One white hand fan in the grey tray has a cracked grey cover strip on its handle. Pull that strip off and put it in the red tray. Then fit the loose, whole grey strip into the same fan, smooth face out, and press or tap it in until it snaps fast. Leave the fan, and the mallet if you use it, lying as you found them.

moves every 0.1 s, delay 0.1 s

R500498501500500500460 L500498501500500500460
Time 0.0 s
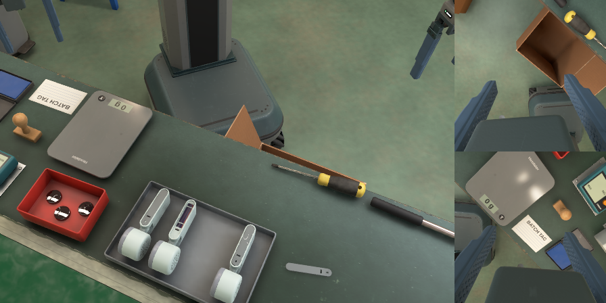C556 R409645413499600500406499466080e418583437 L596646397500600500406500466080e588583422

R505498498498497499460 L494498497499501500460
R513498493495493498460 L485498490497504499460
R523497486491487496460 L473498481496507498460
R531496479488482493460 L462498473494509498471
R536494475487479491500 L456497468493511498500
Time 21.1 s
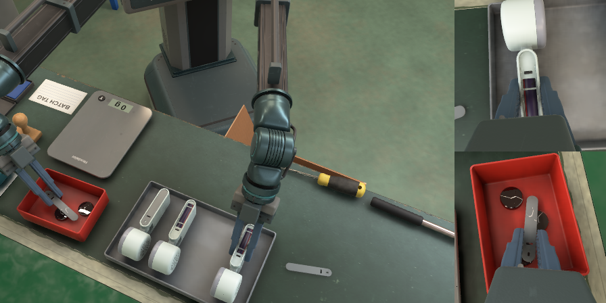C556 R410710365543584466438500421015e393657409 L506712333479586454409500541021e522657388

R500498501
hold
hold
hold
hold
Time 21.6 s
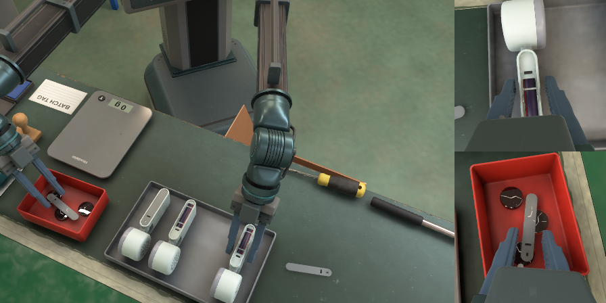C556 R410710365543584466438500421028e393657408 L506712333479587454409500541034e522657388

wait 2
L501497501
R501493501e500496500 L501493501e499496500
R501485501e500487500 L500485501e499487500
R500477501e499481501 L500477501e499481501
R500472501e499478501 L500472501e500478502
R500471501e499478502 L501471501e500478503
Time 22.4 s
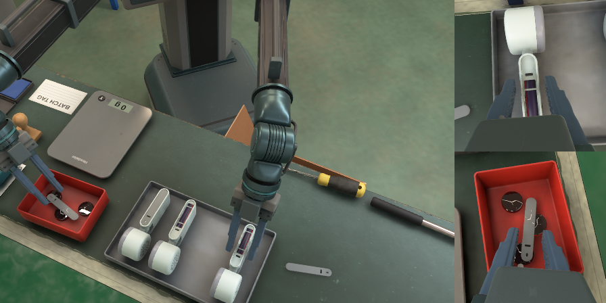C556 R410705364543584466438500421028e393653408 L506707333479586454409500541034e522653388

R500474501e500478501 L501474501e499478501
R501481501e502482499 L501481501e498482498
L500490501
hold
R500499501
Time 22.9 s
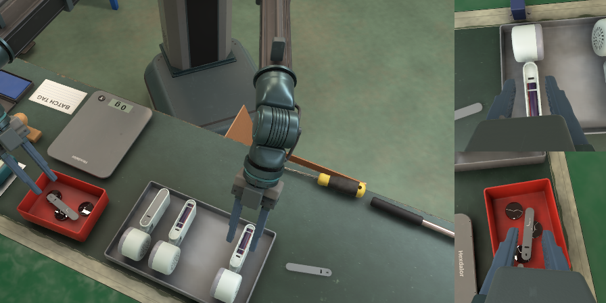C556 R410695364543584466438500421028e393643408 L506697333479586454409500540034e522643388

hold
hold
R511497499500500500508 L504497504499499500500
R523498496500499500500 L508496507498498500500
R538498492500498501500 L513494510497497501500
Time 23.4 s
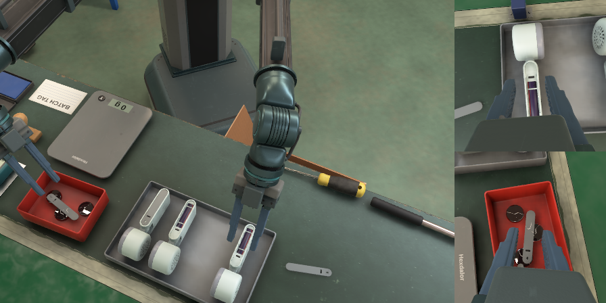C556 R413696364543584467439500421028e395643408 L507697334480586453408500540034e522643389

R548498489500497501500 L516494512497496501500
R553498488500497501500 L518493514497496501500
R552499488501497501500 L518493514496496502500
R552499488 L518493514496496502500
R552498488500498500500 L518493514496495501500
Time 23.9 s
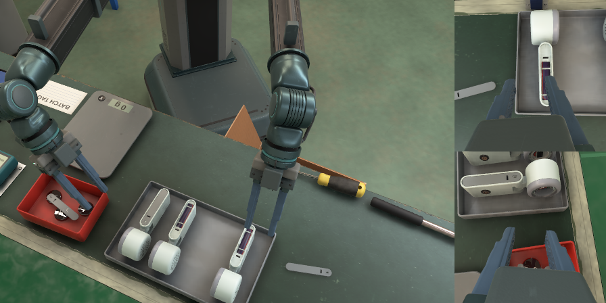C556 R438696357544585470443500418036e415643401 L516695340481582447406500533034e529643398

R553498489500497501500 L518493514496495501500
R552498489500497501500 L518493514496496501500
R552498488500497501500 L518493514496496501500
R552498488500497500500 L518493514496496501500
R552498488501497500500 L518493514496496501500
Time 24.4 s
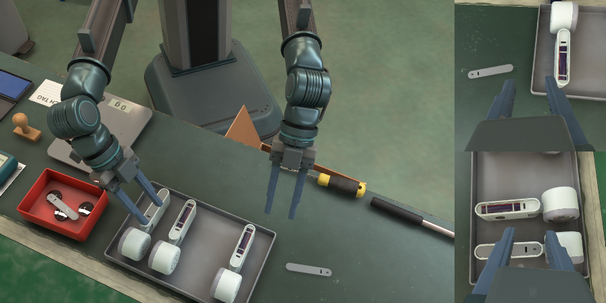C556 R466697349544585472447500415036e439643392 L526692347484578440403500525034e536643410

R552498489501497501500 L518492513496496500500
R552498489500497501500 L518492514496496500500
R552498489500497501500 L517493514496496501500
R552499488500497500500 L517493514496496501500
R552499488500498500500 L518493513496496501500
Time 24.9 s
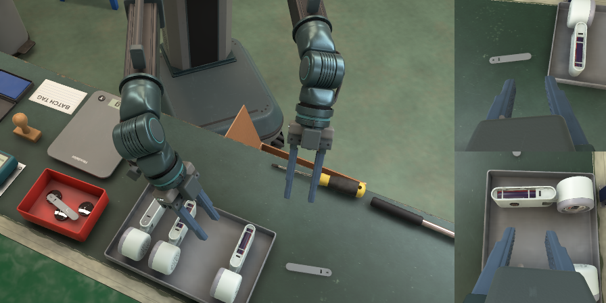C556 R495697341544586476452500412036e463643383 L536689354488574433402500518034e542643420

R552498488500498501500 L518492514496495500500
R552499488500497501500 L517492514496495500500
R551498488500497500500 L518492514496496500500
R551498488500497500500 L518492514496496500500
R552498488500497501500 L518492514496496500500
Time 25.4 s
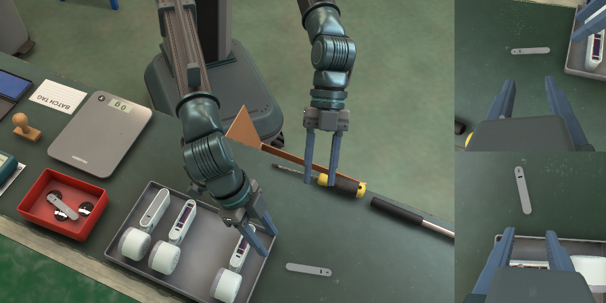C556 R523698334544587478456500410036e488643373 L546686361493569428400500510034e547643431

R550499489500497501500 L517492513496496500500
R539498492 L513493510497497500500
R525498495500499500500 L508495507498498500500
R512497498 L504496504
hold
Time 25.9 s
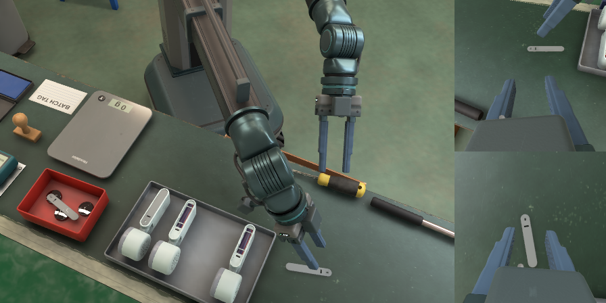C556 R543698328544588480460500409036e509643365 L553684366497565424400500504034e552643439

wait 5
L499498501
R500498501
hold
hold
R500500501 L500500501
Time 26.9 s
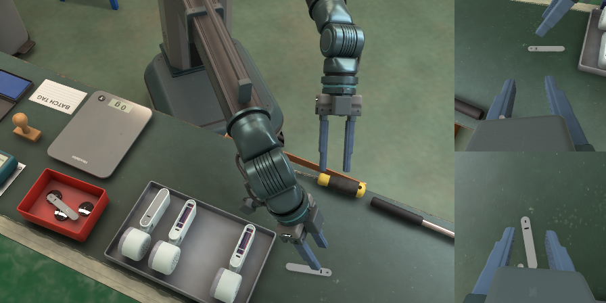C556 R543698328544588480460500409036e509643365 L553684366497565424400500504034e552643439

R500506501e500509499 L500506501e500509500
R500515501e500516498 L500515501e500516500
R500522500e501521498 L500522501e500521499
R500526500e503523497 L500525501e500523497
R500526501e503522497 L500525501e500522497
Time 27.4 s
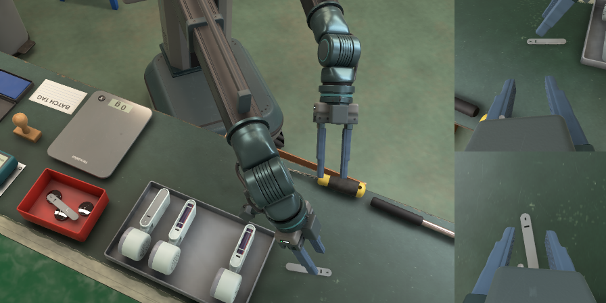C556 R543706328543588481460500409036e509649364 L553692366497565424400500504034e552649439

R500523501e501522499 L499522501e500522499
R500517501e497522501 L499516501e500522502
R499508501e497512500 L500507501e500512502
hold
R500496501
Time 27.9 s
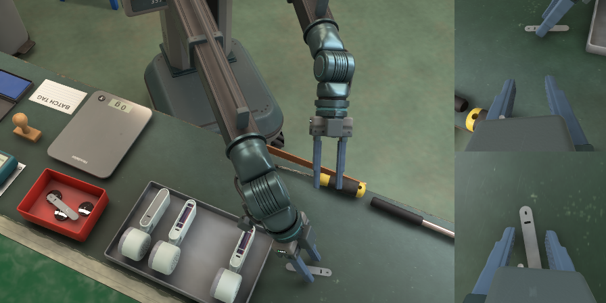C556 R543715328544588480460500409036e509660365 L553701366497564424400500504034e552660439

hold
hold
R500499500500500501500
R500501499501500503500
R501502499502500504500
R501501500502500503500
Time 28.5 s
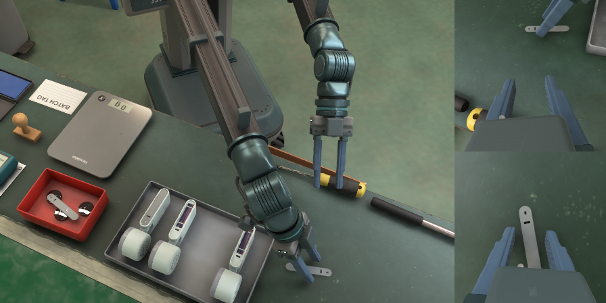C556 R543716328542589481460500409036e510660364 L553700366497564424400500504034e552660439

R500500501501500502500
R500500501500500502500
R500500501500500502500
R500498501500500500500
hold
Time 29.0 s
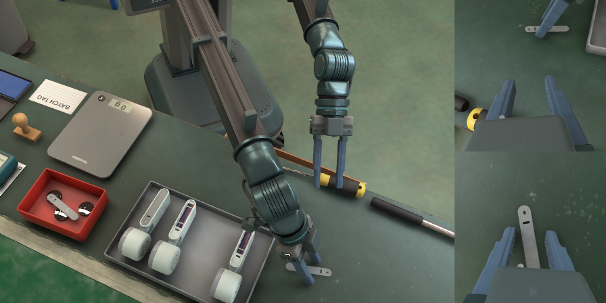C556 R544717327538591483459500409036e513660362 L553700366497564424400500504034e552660439

hold
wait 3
R500499501500500501464
hold
hold
hold
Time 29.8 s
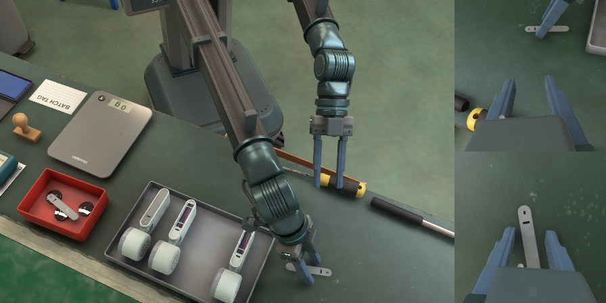C556 R544717327538591483459500409036e513660362 L553700366497564424400500504034e552660439

hold
hold
hold
R500500500500500501500
hold
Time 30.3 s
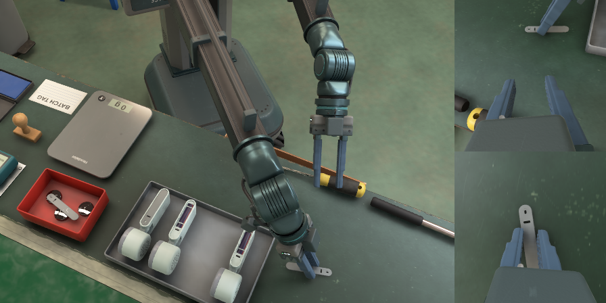C556 R543717328539591483460500408016e512660362 L553700366497564424400500504034e552660439

hold
R499500501500498501500
R499500503500495501500
R498500505500493501500
R498499507501491500500
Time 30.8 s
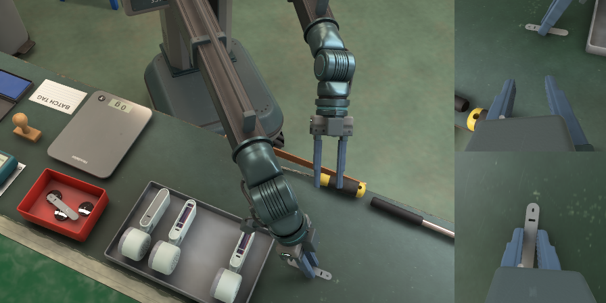C556 R543717328539591485464500407015e512660362 L553700366497564424400500504034e552660439

R498499508501491500500
R498499508500493501500
R499499506500496501500
hold
hold
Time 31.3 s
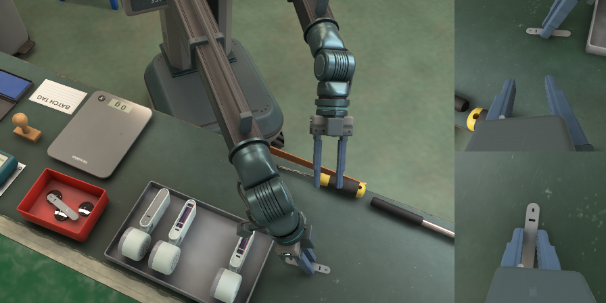C556 R543717330541591489476500403015e511660361 L553700366497564424400500504034e552660439

hold
R500494503e501495499 L500493500e500495500
R500486503e501487499 L500485500e500487500
R500477501e500480499 L500477501e500480500
R499475501e499478498 L500476502e500478500
R499479501e499482498 L500480501e500482500
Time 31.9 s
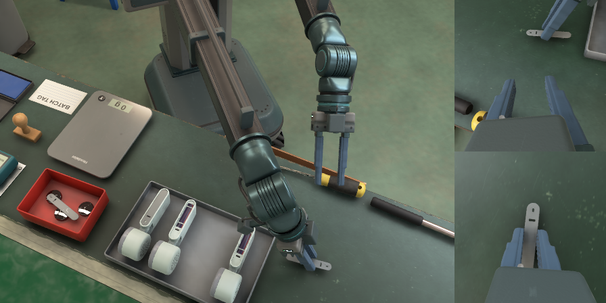C556 R543712331540591490476500403015e511655362 L553696366497564424400500504034e552655439

R500488501e500490498 L500488501e500490500
hold
hold
hold
hold
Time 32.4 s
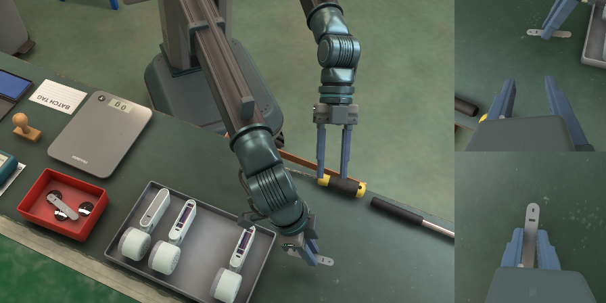C556 R543707331540591490476500403015e511650362 L553691366497565424400500504034e552650439

R497493501499503495500
R494488501498509491500
R487486502496517489500
R483485503496524490500
R480488503496528493500
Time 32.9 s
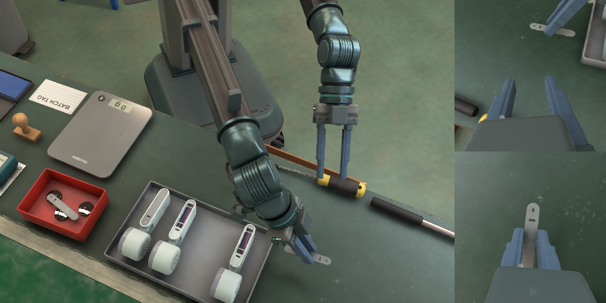C556 R540704331547586481463500407015e504650367 L553691366497565424400500504034e552650439

R479492503497529496500
R479495503498530498500
R479496503499530499500
R480497503499530500500
R480498503499530500500
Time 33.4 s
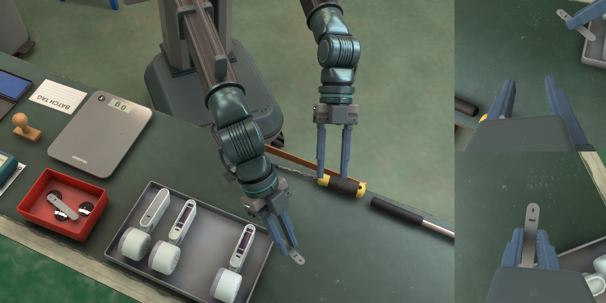C556 R529701333536581453420500440015e500650386 L553691366497565424400500504034e552650439

R479498503500530500500
R479498503500531500500
R479498503500531500500
R478498503500530500500
R479498503500530500500
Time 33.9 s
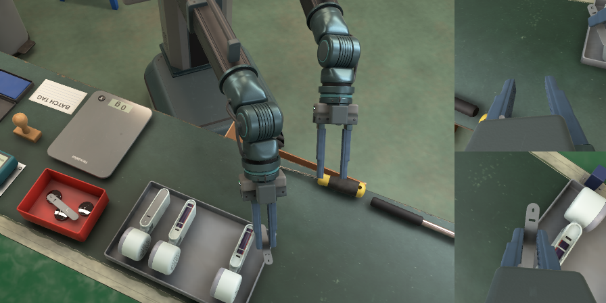C556 R517701334505581441400500492015e507650395 L553691366497565424400500504034e552650439

R480498503500529500500
R484498502500523500500
R489498502500516500500
R495498501500508500500
hold
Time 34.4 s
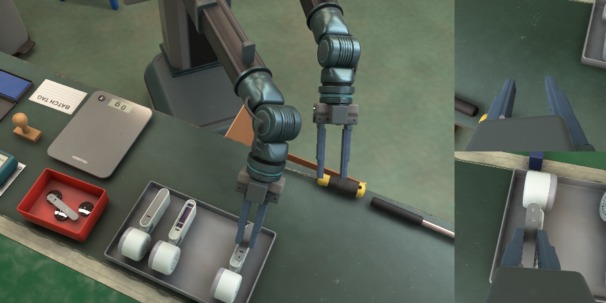C556 R508701335478580445407500537015e513650394 L553691366497565424400500504034e552650439

R500498501
hold
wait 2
R500499501501500500500
R499502501503500499500
R499504501504500498500
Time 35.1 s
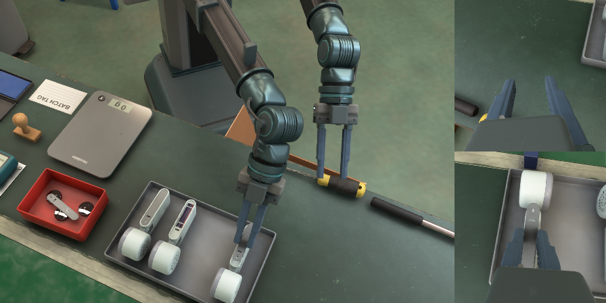C556 R508701336477581446408499538015e513650393 L553691366497565424400500504034e552650439

R499504500505500498500
R499504501505500498500
R499503501504500499500
R500501501503500499500
R500500501
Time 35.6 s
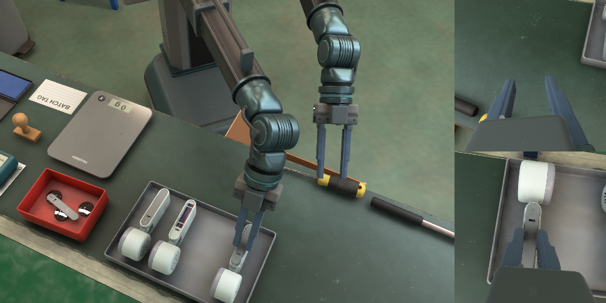C556 R507704336480586453408499538015e512650389 L553691366497565424400500504034e552650439

R499500501501500499500
R499500500502500499500
R500500500
R500498501500500500500
hold
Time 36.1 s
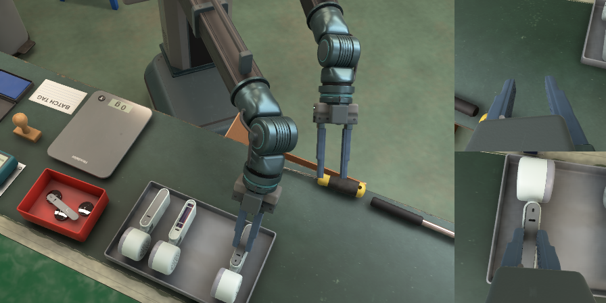C556 R507705336481587455408499538015e511650387 L553691366497565424400500504034e552650439

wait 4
R500498501500500500510
R500499501501500500506
hold
hold
R500499500500500500500
R500497500498500500500
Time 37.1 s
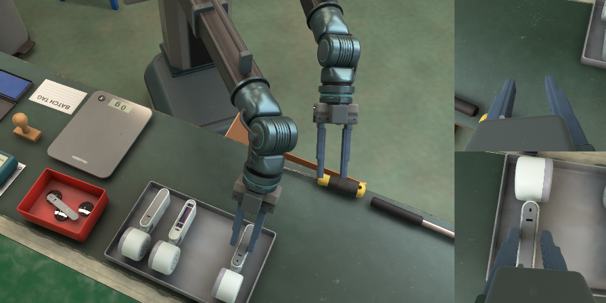C556 R507705336481587455408499538025e511650387 L553691366497565424400500504034e552650439

R500494499496500501479
R500494499496500501500
hold
R500498501500500500500
R500500501502500500500
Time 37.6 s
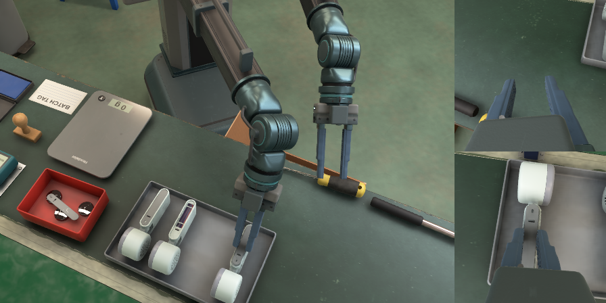C556 R507704335480585452408500538015e512650389 L553691366497565424400500504034e552650439

R500501501503500499500
R500501500503500499500
R500501500503500499500
R500502500503500499500
R500503500503500498500
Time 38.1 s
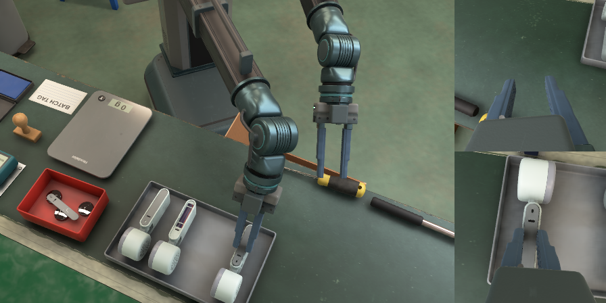C556 R507705335481587455408499538015e511650387 L553690366497564424400500504034e552650439

R500504500504500498500
R499505500504500498500
R500500499500500500500
hold
hold
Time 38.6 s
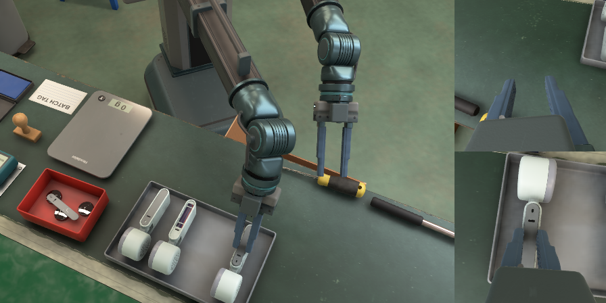C556 R507705335482588457408500538015e511650386 L553690366497564424400500504034e552650439

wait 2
L500499500
hold
R500497499498500501500
R500492499493500502533
R500489499491500503500
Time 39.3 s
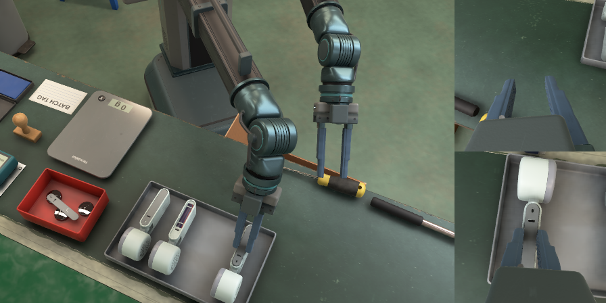C556 R507705335481588456408500538015e511650386 L553690366497565424400500504034e552650439

R500489501493500502500
R500493501496500501500
hold
R500497501
hold
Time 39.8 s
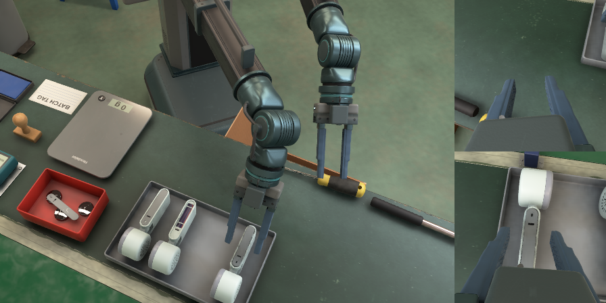C556 R507702335479582448408500538048e512650391 L553691366497565424400500504034e552650439

hold
R500498501
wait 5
R499498502
hold
hold
hold
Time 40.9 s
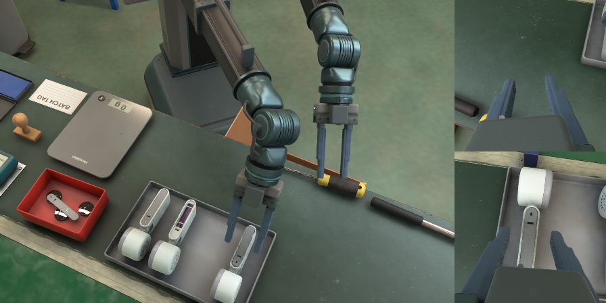C556 R507702335479582448408500538048e512650392 L553691366497565424400500504034e552650439

R500498500
R501501500502500500500
R501503499504500499500
R500503499504500499460
R500500500502500499460
R500498501500500500460
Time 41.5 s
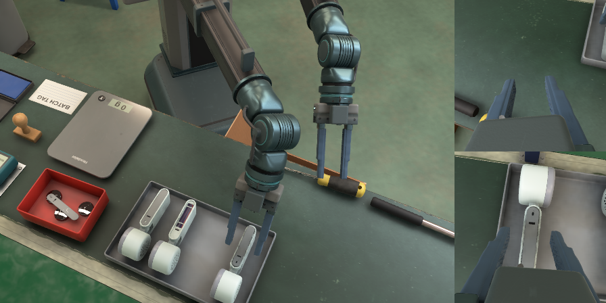C556 R508703334480585451408500538048e512650389 L553691366497565424400500504034e552650439

hold
hold
hold
R500498501500500500460
hold
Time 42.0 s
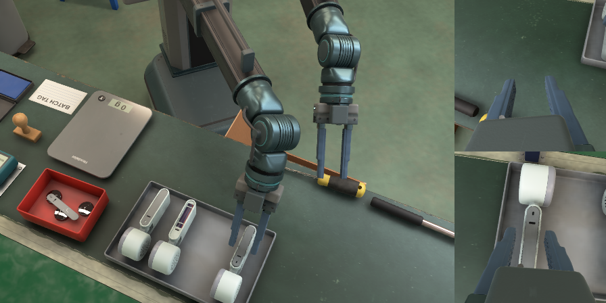C556 R508703334480585451408499538027e512650389 L553691366497565424400500504034e552650439

hold
hold
hold
hold
R499499501
R499500500502500499500
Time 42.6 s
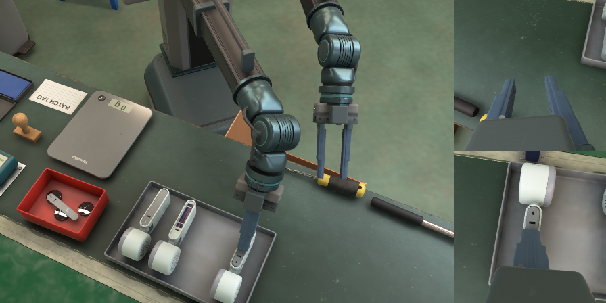C556 R508703334480585452407499538000e512650389 L553691366497565424400500504034e552650439

R500501500503500499500
R500501500503500499500
R500501501503500499500
R500502501503500499500
R500503500503500498500
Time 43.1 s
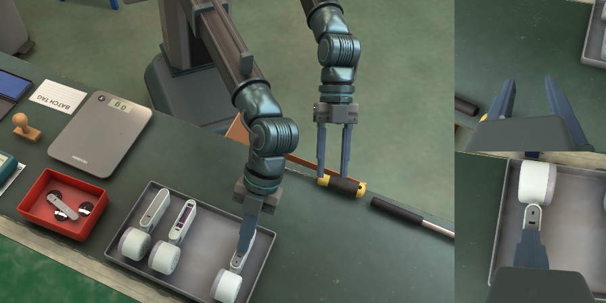C556 R507704334481587455407499538000e511650386 L553690366497565424400500504034e552650439

R500504500503500498500
R500504500504501499500
R500505500504501499500
R500506500504500498500
R500501499500500500500 L500501498
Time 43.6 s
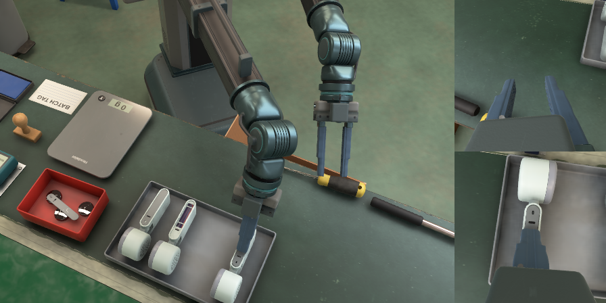C556 R507705334482589458408500538000e511649384 L553690367497564424400500504034e552649439

R500502498
R500502498501500500500
hold
hold
hold
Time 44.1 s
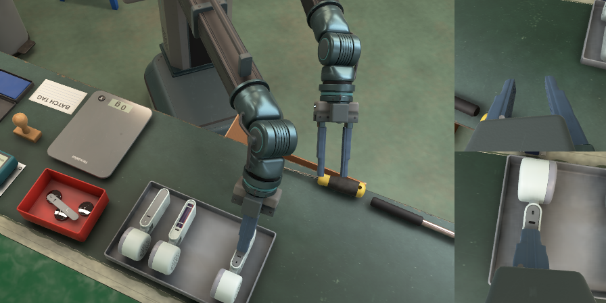C556 R507705334482589457408500538000e511649384 L553690366497565424400500504034e552649439

R500497498497500501500
R500492498492500503540
R500490499492500503540
R500490501495500502540
R500494501497500501540
R500496501499500500540
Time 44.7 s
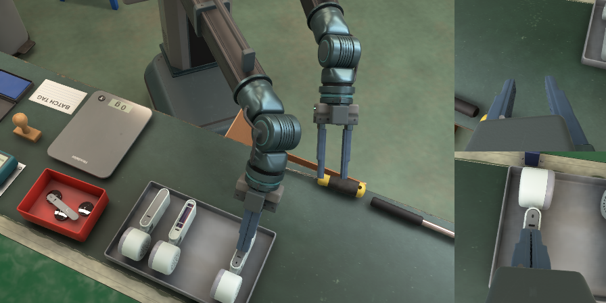C556 R507702334479584450408499538008e513650389 L553690366497565424400500504034e552650439

hold
hold
hold
hold
R500496501 L500496501
R500491501e500493500 L500491501e500493499
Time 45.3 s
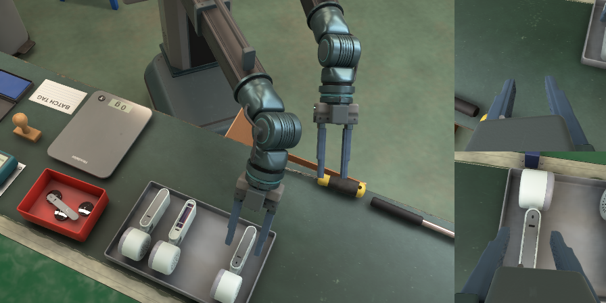C556 R508702334478583449408500538048e513649390 L553690366497565424400500504034e552649439

R500483501e500486500 L500484501e500486499
R500476501e500480501 L500476501e500480500
R500470501e501478503 L500471501e500478502
R500469501e501478503 L500470501e500478502
R500471501e501478501 L500472501e500478501
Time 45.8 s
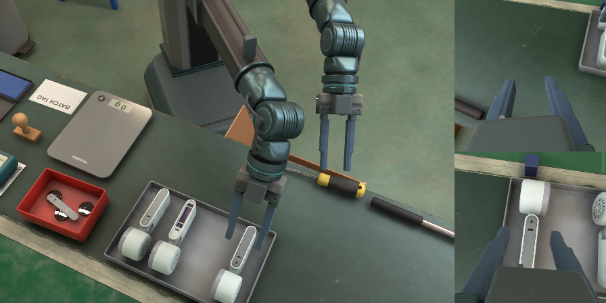C556 R508693334478583448408500538048e513641390 L553682366497564423400500504034e552641440

R500471501e500478501 L499472501e500478501
R500472501e500478500 L499473501e500478500
R500472501e500478500 L500473501e500478500
R500473500e500478499 L500474501e500478499
R500476500e499478497 L500477501e500478497
